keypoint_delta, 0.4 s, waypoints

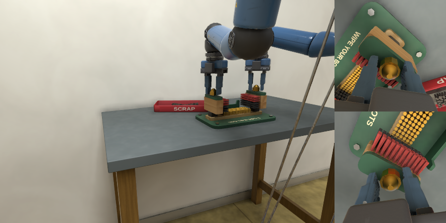R 387 132 904, 0 100 0, -86 0 51, 37. L 185 132 836, 0 100 0, -76 0 65, 37. Base. Camera 1083, -1 25 97, 100 3 0

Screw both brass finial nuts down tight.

R500499500487501530513501471 L500499499508501471492501533 B500500500
